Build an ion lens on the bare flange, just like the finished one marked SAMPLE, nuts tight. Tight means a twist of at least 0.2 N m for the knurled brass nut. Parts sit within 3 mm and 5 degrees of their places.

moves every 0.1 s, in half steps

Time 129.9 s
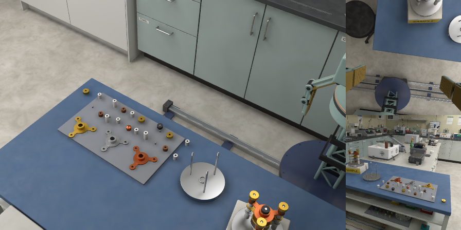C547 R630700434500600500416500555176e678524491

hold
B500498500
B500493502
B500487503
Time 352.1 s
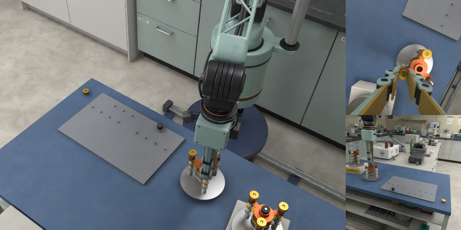C547 R543733418500600500531500595022e568598522

R499502498500580500500
R499502498500580500500
R497502500500580500500
R497502500500580500500
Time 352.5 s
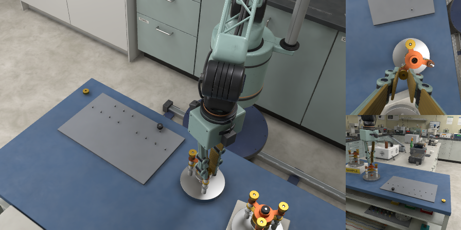C547 R542733418500600500585500553022e568598522

R497502500500580500500
R500502500500580500500
R500502500500568500500
R498502501500538500500
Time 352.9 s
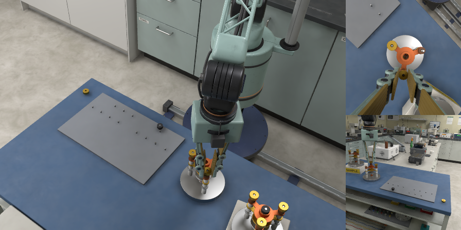C547 R542733418500600500600500502022e568598522

R498502501500512500500
hold
hold
R500502500500464500511
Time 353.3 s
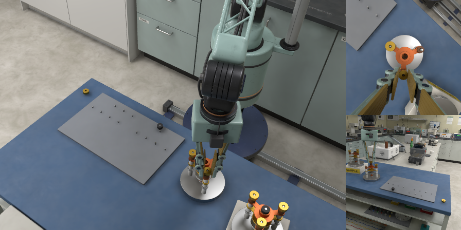C547 R542733418500600500600500503022e568598522

R500502500500430500500
R500500500500418500500
R500498500500420500500
R500500500500420500500
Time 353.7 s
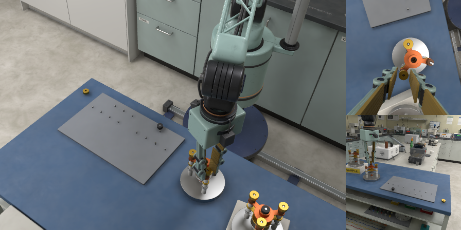C547 R542733418500600500580500560033e568598522

R500500500500420500500
R500500500500420500500
R500500500500422500500
R500500500500422500500
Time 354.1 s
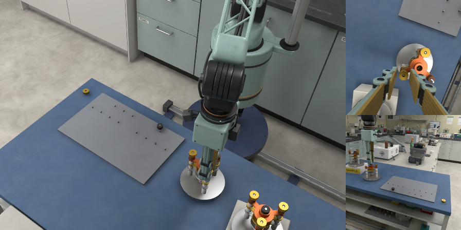C547 R542733418500600500531500595033e568598522

R500500500500420500500
R500500500500420500500
R500500500500420500500
R500500500500422500500
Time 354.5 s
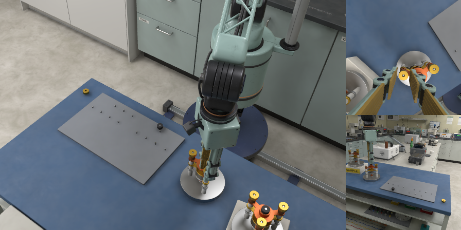C547 R542733418500600500471500596033e568598522

R500498500500422500500
R500500500500420500500
R500500500500420500500
R500500500500422500500
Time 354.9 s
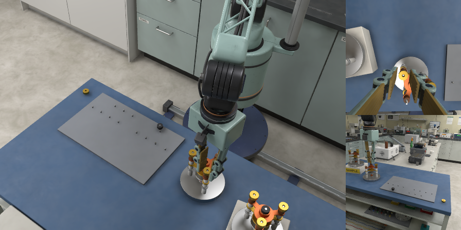C547 R542733418500600500421500562033e568598522

R500500500500422500500
R500500500500420500500
R500500500500420500500
R500500500500420500500
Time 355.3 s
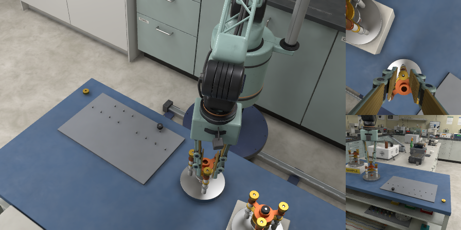C547 R542733418500600500400500506033e568598522

R500500500500420500500
R500500500500422500500
R500500500500422500500
R500498500500420500500
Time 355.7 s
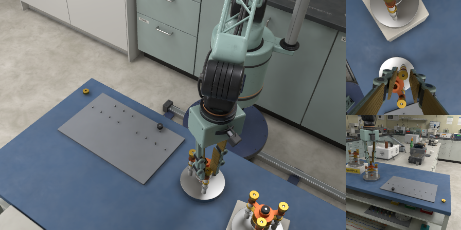C547 R542733418500600500411500454033e568598522

R500500500500420500500
R500500500498422501500
R499500498498422501500
R500498500500420500500
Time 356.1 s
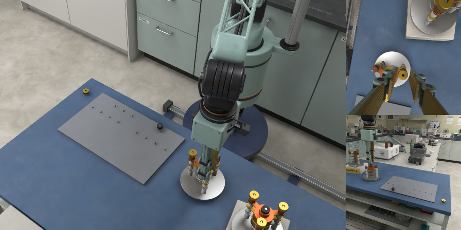C547 R542733418500600499453499411033e568597522

R500500500500420500500
R500500500500422500500
R500500500500422500500
R500500500500420500500
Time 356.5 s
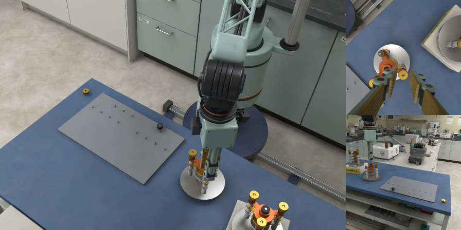C547 R542733418500600500520500402033e568598522

R500500500500420500500
R500500500500420500500
R500500500500420500500
R500500500500422500467
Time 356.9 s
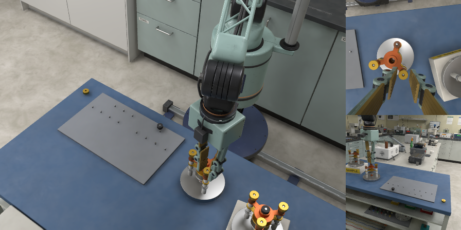C547 R542732418500600500573500432033e568598522

R500500500500464500500
R500500500500528500500
R500500500500570500500
R500500500500580500500
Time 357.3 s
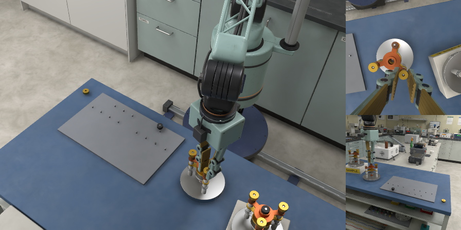C547 R542733418500600500555500417022e568598522

R500500500500582500500
R500500500500580500500
R500500500500580500500
R500500500500580500500
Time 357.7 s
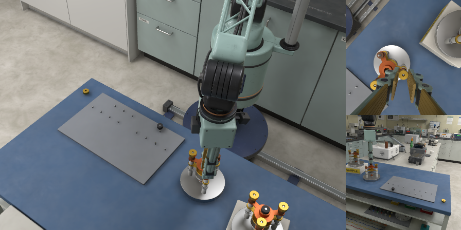C547 R542733418500600500505500400022e568598522

R500500500500580500500
R500500500500578500500
R500500500500578500500
R500500497500580500500
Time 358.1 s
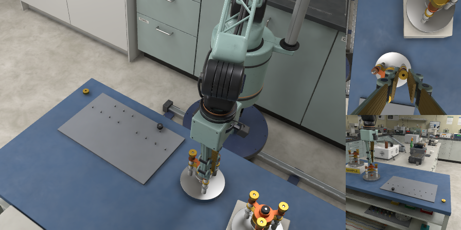C547 R542733418500600500447500415022e568597522

R500500497500580500500
R500500497500580500500
R499500498500578500500
R499500498500578500500
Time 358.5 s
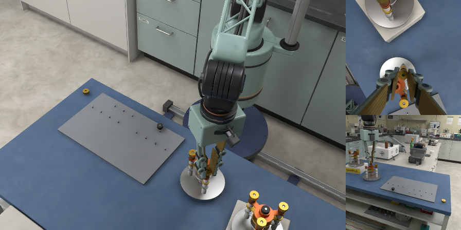C547 R542733418500600500405500468022e568598522

R499500498500580500500
R500500497500580500500
R499500498500580500500
R499500498500578500500
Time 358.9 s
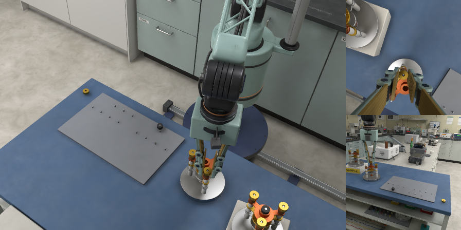C547 R542733419500600500402500521022e568598522

R499500498500578500500
R499500498500580500500
R499500498500580500500
R499500498500578500500
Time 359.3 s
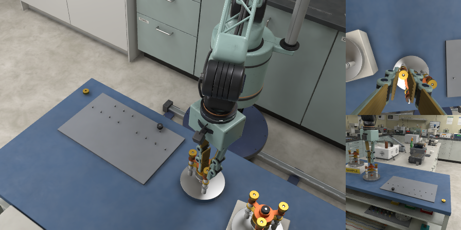C547 R543733418500600500437500578022e568598522

R499500498500578500500
R499500498500580500500
R499500498500580500500
R499500498500580500500
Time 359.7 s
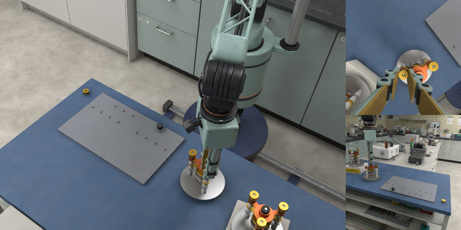C547 R543733418500600500493500600022e568598522

R497500500500580500500
R497500500500578500500
R497500500500578500500
R499500498500580500500
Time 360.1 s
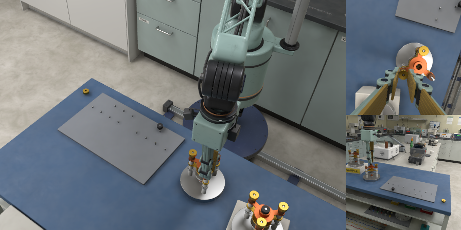C547 R543733418500600500551500586022e568598522

R497500500500580500500
R497500500500580500500
R497502500500580500500
R497502500500578500500
